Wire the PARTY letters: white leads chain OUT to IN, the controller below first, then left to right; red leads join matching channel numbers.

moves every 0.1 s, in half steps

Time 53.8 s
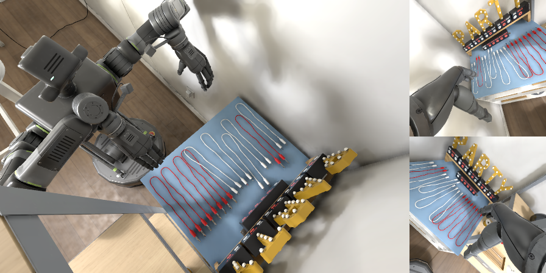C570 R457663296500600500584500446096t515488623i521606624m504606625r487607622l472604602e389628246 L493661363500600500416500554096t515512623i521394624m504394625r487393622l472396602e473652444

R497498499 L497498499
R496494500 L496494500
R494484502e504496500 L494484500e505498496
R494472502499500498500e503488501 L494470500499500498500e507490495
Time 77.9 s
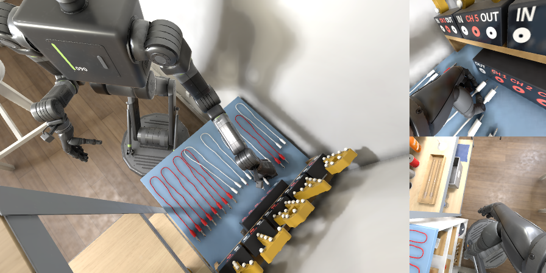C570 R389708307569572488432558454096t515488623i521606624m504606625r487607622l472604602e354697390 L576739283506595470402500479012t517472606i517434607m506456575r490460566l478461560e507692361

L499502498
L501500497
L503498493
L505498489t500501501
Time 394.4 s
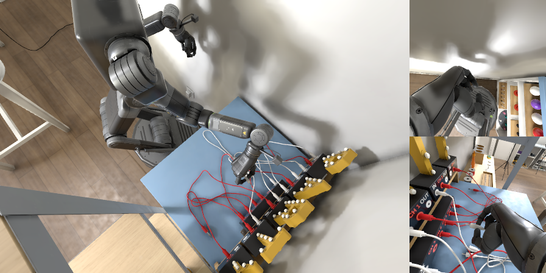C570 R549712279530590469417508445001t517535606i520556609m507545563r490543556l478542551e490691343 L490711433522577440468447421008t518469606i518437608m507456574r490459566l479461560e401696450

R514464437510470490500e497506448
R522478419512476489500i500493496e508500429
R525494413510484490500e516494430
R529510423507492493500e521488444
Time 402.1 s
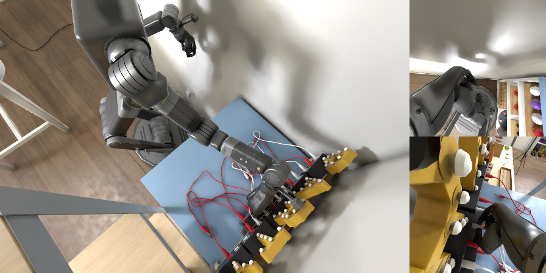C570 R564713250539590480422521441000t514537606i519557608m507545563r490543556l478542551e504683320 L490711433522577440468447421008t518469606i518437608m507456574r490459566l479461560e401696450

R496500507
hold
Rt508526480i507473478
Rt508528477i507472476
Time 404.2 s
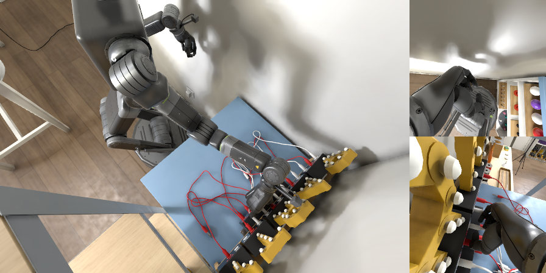C570 R563712251538590480422520441014t518526606i517568608m507543574r490541565l478539558e503684321 L490711433522577440468447421008t518469606i518437608m507456574r490459566l479461560e401696450

R460472533494488503500i500498500l501500501
R444482548490480507500i501497500e431544526
R433494560487474510500i500497499e413550530
R429500562486474511500e404546533
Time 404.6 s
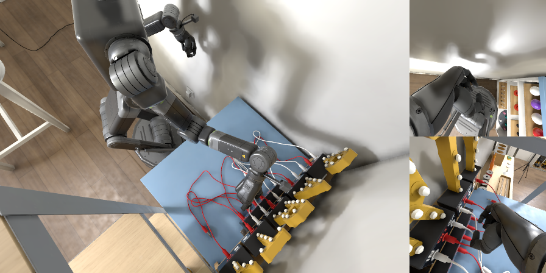C570 R552707259537590479429513431010t517529606i518566608m507543574r490541566l479539559e491692327 L490711433522577440468447421008t518469606i518437608m507456574r490459566l479461560e401696450

R430502563484474512500
R433502560481474512500i500499500
R443502554483478511500
R458502543487484510500
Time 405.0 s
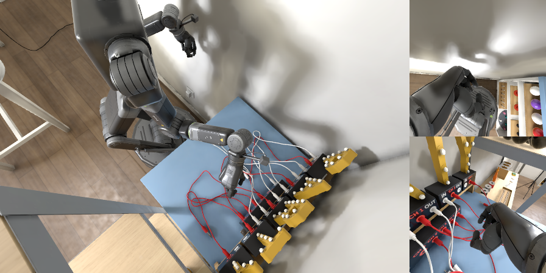C570 R539708270534591475441500419010t517529606i517565608m507543574r490541566l479539559e471698334 L490711433522577440468447421008t518469606i518437608m507456574r490459566l479461560e401696450

R475502526491490505500
hold
hold
hold
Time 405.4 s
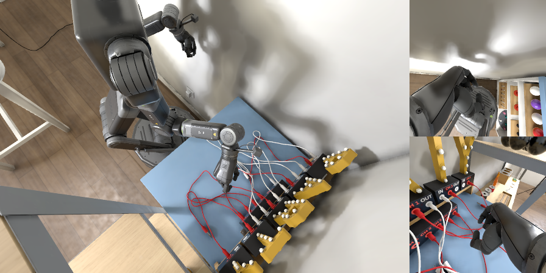C570 R534708274533590472446494416010t517529606i518564608m507543574r490541566l479539559e465699336 L490711433522577440468447421008t518469606i518437608m507456574r490459566l479461560e401696450

hold
R508512512501504499500t500502500i500497500e504500502
R515526522503510497500t500505500i500495500e507498496
R527546535504518499500e516498499
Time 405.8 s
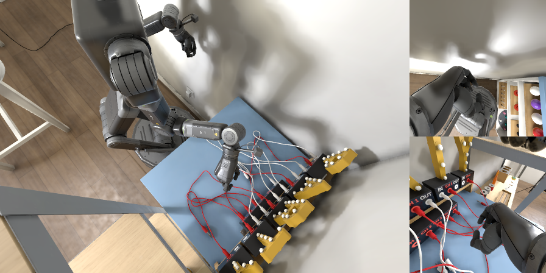C570 R535710275533590473444495417008t517530606i518563608m507543574r490541566l479539559e465699336 L490711433522577440468447421008t518469606i518437608m507456574r490459566l479461560e401696450

R533560540506524497500i501495500e528494512
R534568539504524496500t500502500i501495500e527496508
R529568528503520497500i501495500e523496501
R522562509501514499500t500502500i500495500e521496496
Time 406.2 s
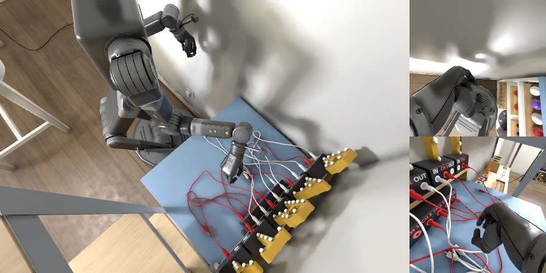C570 R542724283530590470431499428000t517535606i519556608m507543574r490541566l479539559e471698336 L490711433522577440468447421008t518469606i518437608m507456574r490459566l479461560e401696450

R520556495501510499500t500503500i500495500e521496496
R525542482503506497500t500503500
R532528478t500503500
R537516490503500497500t500504500
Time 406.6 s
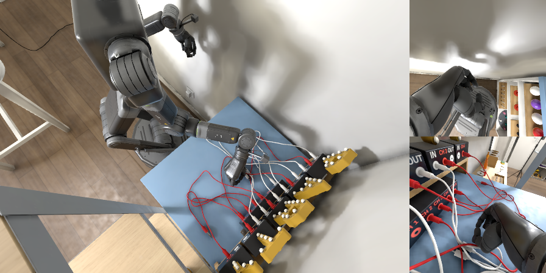C570 R547734280530590469427501431000t517538606i519552608m507543574r490541566l479539559e476697335 L490711433522577440468447421008t518469606i518437608m507456574r490459566l479461560e401696450

R541508508t500504500i500497499
R542502527501500499500t500505500i501496498
R544498538501500499500t500505500
R544498546503500497500i501496498
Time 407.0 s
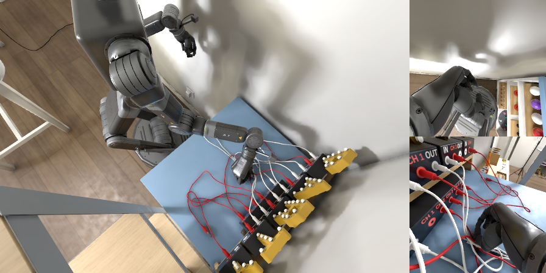C570 R555735284531590471427503431000t517541608i519551609m507543574r490541566l479539559e483695336 L490711433522577440468447421008t518469606i518437608m507456574r490459566l479461560e401696450

R541496546t501506499
R541496546501500499500t501504497r500500499
R537498542501500499500t503514490i503487490m500500498r500500498l500500499
R516500523503502497500t505524481i505478481m500500497r500500497l500500497
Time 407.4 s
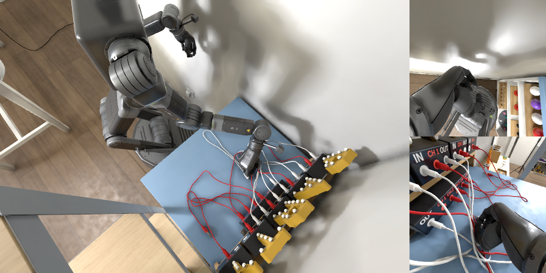C570 R563735293532590472427505432000t517542607i519552609m507543574r490541566l479539559e490692340 L490711433522577440468447421008t518469606i518437608m507456574r490459566l479461560e401696450

R494498500506504494500t506530473i507473473m500500497r500500497
R472498479507506493500t507529472m500500497r500500497l501500497
R461498468506508492500t507529473m500500497r500500497l501501498
R464500471504508493500m500500497r500500497l501501498
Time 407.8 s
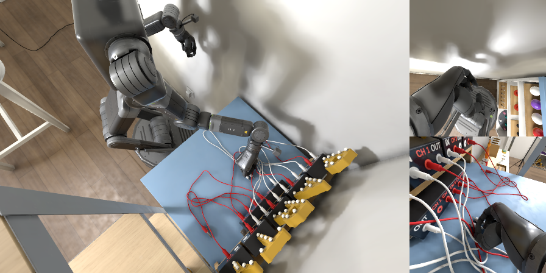C570 R559735290535590474425511435000t517544607i519552608m507543570r490540562l479540555e486693340 L490711433522577440468447421008t518469606i518437608m507456574r490459566l479461560e401696450

R475500480504504496500m500500497r500500497l500500498
R488498490501502499500m500500497l500500498
R496498496m500500497r500501497l500500498
Rm500500497l500501498
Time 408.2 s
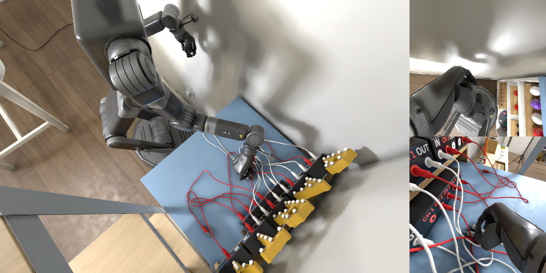C570 R556735287537590475424513437000t517544607i519552608m507544566r490541559l479540553e483695340 L490711433522577440468447421008t518469606i518437608m507456574r490459566l479461560e401696450

R501500501500500500500m500501498r500501498
Rt502507495i502492495r500501499l500501499
Rt501505495i501494496m500501497r500501497l500501498
Ri501494496
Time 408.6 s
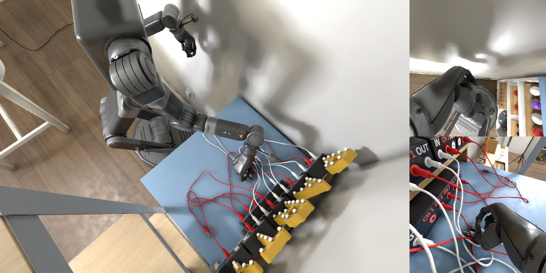C570 R556735287537590475424514437000t517543607i522552608m507544564r490542557l478541551e483695340 L490711433522577440468447421008t518469606i518437608m507456574r490459566l479461560e401696450

Rt502511490i500490491l500501498
Rt503513490i502489491m500501497r499501498l500501498
Rt502508494i500493495r499501498
R500502500503502497500t502503497i501498498r500501498l499501498
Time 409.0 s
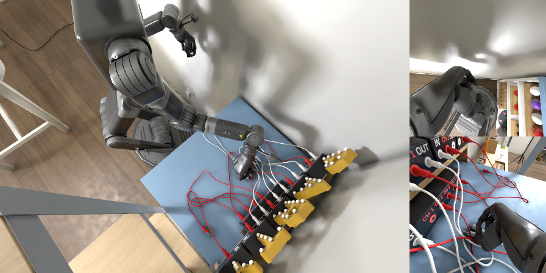C570 R556735287537590475424514437000t515542605i519552607m507546559r490543554l478543548e483695340 L490711433522577440468447421008t518469606i518437608m507456574r490459566l479461560e401696450

R497508500504504493500t502499499i501501500m500501501r500502500l500500501
R496512498506506492500t502503498i502497498m500499504r500500503l501499503
R494510497506506494500t503516490i503485490m500499506r500499505l502498505
R490504493503510497500t505525480i505477480
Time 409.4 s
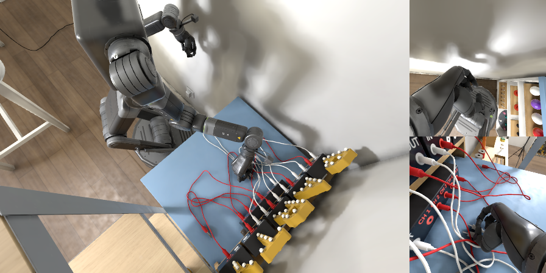C570 R555737287540589477422519440000t517542605i521552607m507545563r490543556l478542551e483695340 L490711433522577440468447421008t518469606i518437608m507456574r490459566l479461560e401696450

R486502488499514501500t507528476i506474476m500500501r500500501l501499501
R482502484498516504500t507528477l500500499e505500490
R481502483497518506500r500501498e506498489
R479502481497518506500t507525479i507477479m500500497r499501498l500501498
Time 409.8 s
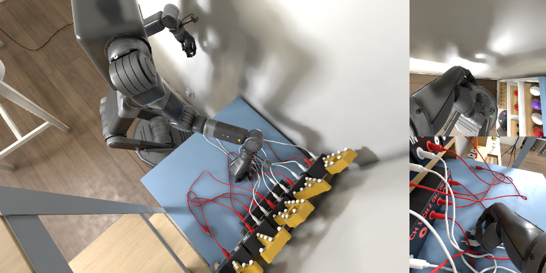C570 R552737284537589473417518447000t516544605i519552607m507545564r490543557l478541552e483695339 L490711433522577440468447421008t518469606i518437608m507456574r490459566l479461560e401696450

R481498483497518506500t506520483i506480483r499501498
R482496484498518504500t505515488i505484488r499501498l500501498
R483498488497516503500t504511491i504488491m500501497r500501498
R489498491t503507493i503492493r500501498l500501498
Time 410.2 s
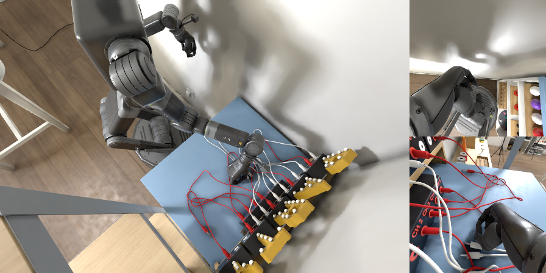C570 R548737280530590467410515458000t516544605i519552607m507545561r489544555l478542549e485694338 L490711433522577440468447421008t518469606i518437608m507456574r490459566l479461560e401696450

R496498496499504501500t502503496i502497497r500501498l500501498
R500498500t501498500i501502501m500501499l500501499
Ri501502501m499499503r500500502l501499502
Rm499498506r500499504l501498504
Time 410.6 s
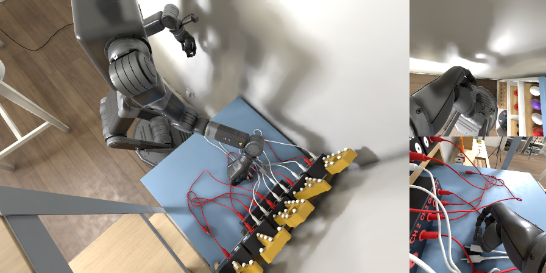C570 R547737279529589466409514461000t516541605i520553607m507546559r490544554l478543548e485694338 L490711433522577440468447421008t518469606i518437608m507456574r490459566l479461560e401696450

R504498504500496500500t501502498i501498498m500498507r500498505l501498505
R510494510502490496500t503514490i503487490m500499505r500498504l501498504
R518492516503486494500t505523480i505479480m500500502r500499502l501499502
R525492520504482493500t505522482i505481483m500501498r500501498l500501498
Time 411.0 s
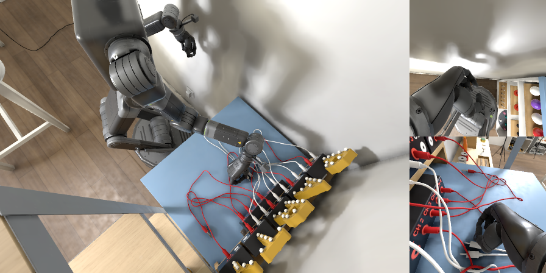C570 R548736281531589468411516457000t516542603i519552606m506544566r490542559l478541553e484694339 L490711433522577440468447421008t518469606i518437608m507456574r490459566l479461560e401696450

R530492523504480493500t505518486i506484487m500500497r500501497l500501498
R530496526503480494500t504514490i505487491m500500497l500501498
R526500522500484497500t503509493i504491494m500500497r500501498l500501498
R518504516500488500500t502505496i503495497r500501498
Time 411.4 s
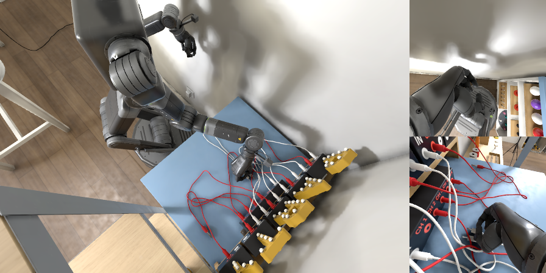C570 R554736285539589475418520446000t516543603i519552606m506544563r490543556l478542551e484694340 L490711433522577440468447421008t518469606i518437608m507456574r490459566l479461560e401696450

R510506507t501500499i502500500m500501497r500501498l500501498
Rt500497501i501503502r499501498
Rt501501500i499499500m500500502r500500501l501499502
Rt503514492i502486491m500499505r500499504l501498504
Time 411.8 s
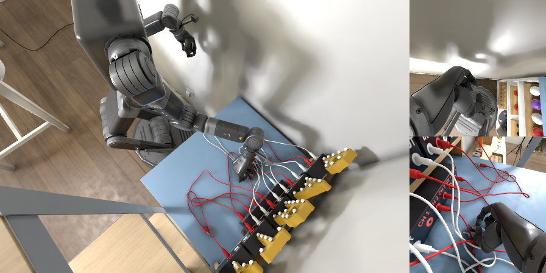C570 R556737287540589476420520443000t517541604i521554607m506545560r490544554l478543549e484694340 L490711433522577440468447421008t518469606i518437608m507456574r490459566l479461560e401696450

Rt505524482i504477480
Rt506527478i506476478m500500502r500499501l500500501
Rt507527478i507475478m500501499r500500499
Ri507475477r500500498l500501499
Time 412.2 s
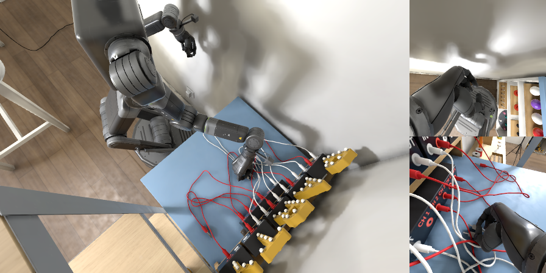C570 R556737287540589476420520443000t516543604i519552606m506545564r490542557l478541552e484694340 L490711433522577440468447421008t518469606i518437608m507456574r490459566l479461560e401696450

R500500500t507527477i507474476
hold
Rt507524480i507476480m500501498r500501498l500501498
Rt506520483i506479483m500501497
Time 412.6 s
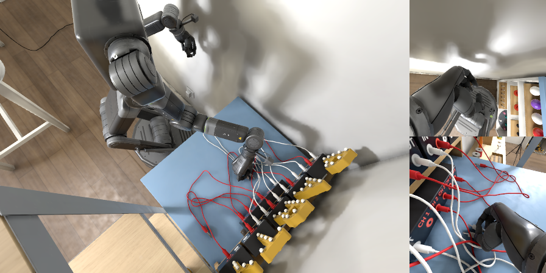C570 R555736287540589476420520443000t516544605i519553607m506545563r490543556l478542551e484694340 L490711433522577440468447421008t518469606i518437608m507456574r490459566l479461560e401696450

Rt505516487i505483487r500501498l500501498
Rt504512490i504487490m500501498r499501498l500501498
Rt503508494i503491494m500501498r499501498
R501502501t502503497i502496498m500501498r500501498
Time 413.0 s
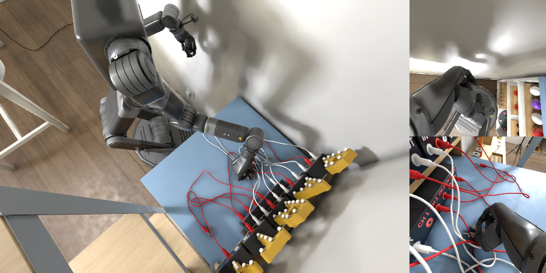C570 R555736287540589476420520443000t516543605i519552607m506547560r490544554l477543549e484694340 L490711433522577440468447421008t518469606i518437608m507456574r490459566l479461560e401696450

R501504501t501498500i501501501m500500499r500501499
R501506501i501502501m500499503r500500502l501499502
R501498501t501500500i500499500m500498505r500499504l501498504
Rt502512494i502488493m500498507r500498505l501497505
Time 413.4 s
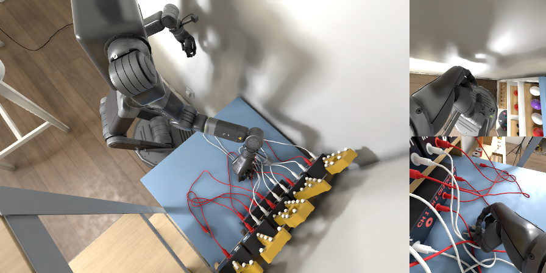C570 R555737287540589476420520443000t517541604i520553607m507546561r490544554l478543549e484694340 L490711433522577440468447421008t518469606i518437608m507456574r490459566l479461560e401696450

Rt505523484i505479482
Rt507528477i507475476m500500501r500500501l501500501
R500500500t507528477m500501498r500501499l501501499
Ri507474476r500501498
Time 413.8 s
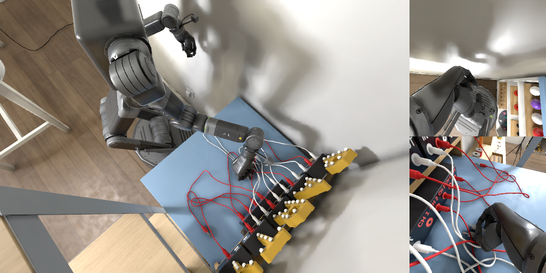C570 R555737287540589476420520443000t517543605i519552607m507545565r490542558l479541552e484694340 L490711433522577440468447421008t518469606i518437608m507456574r490459566l479461560e401696450

Rm500500498l500501499
Rt507526477i507475477m500500498r500501498l500501499
R499502499501500499500t506523481i506478481m500501497r500501498l500501498
R494504497501502499500t504519485i505482485m500501497r500501498l500501498
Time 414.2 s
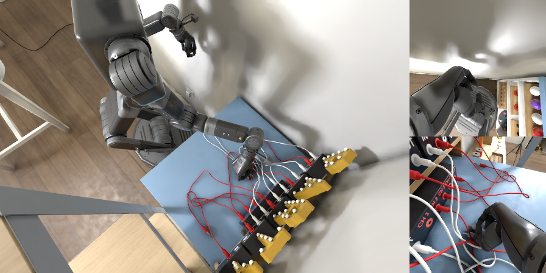C570 R555736287540589476420520443000t517544605i519552607m507545563r490543556l478542551e483694340 L490711433522577440468447421008t518469606i518437608m507456574r490459566l479461560e401696450

R487504493501508501500t503515489i504486489r499501498
R482504487500514503500t503510492i504490492m500501498r499501498l499501498
R482504484500516503500t502505495i503494496m500501498r499501498
R481502483497516503500t501500498i502499499m500501498r500501498
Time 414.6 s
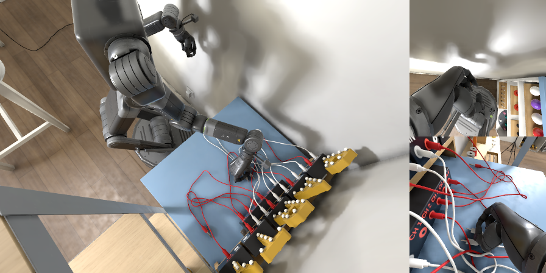C570 R552737284538589474417520449000t517543605i519552607m507546559r490544554l477543549e483694340 L490711433522577440468447421008t518469606i518437608m507456574r490459566l479461560e401696450

R481498483497516503500t500498500i500502501m500499501r500501500l501499501
R479498484499516501500m500498505r500499503l502498503
R482498487499514501500m500498506r500498504l502498504
R486498488499510501500t502508495i502492495m500499506r500498505l501498505
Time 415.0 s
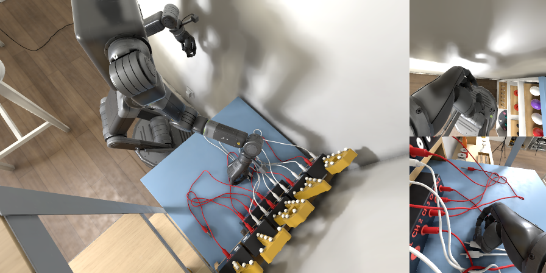C570 R547737280533589469411519459000t517541604i520554608m507544563r490543556l478542551e484694339 L490711433522577440468447421008t518469606i518437608m507456574r490459566l479461560e401696450

Rt504520486i504481485
Rt506525479i504476478m500501500r500501500l500500501
Rt506527478i501478482m500501497r500501497l500501498
Ri505476478
